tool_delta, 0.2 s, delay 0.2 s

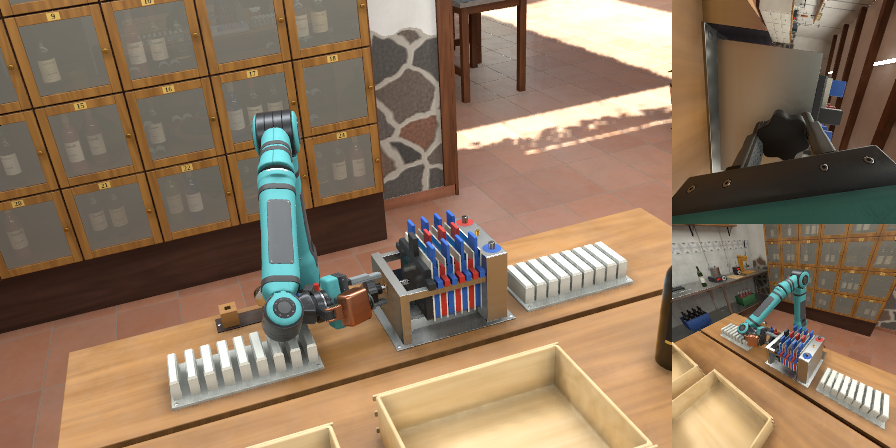R -4 832 1260, 92 5 40, -9 -94 34, 50. Base. Camera 1829, -5 46 88, 99 12 0

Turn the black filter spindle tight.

R501501500497500522490 B500500500
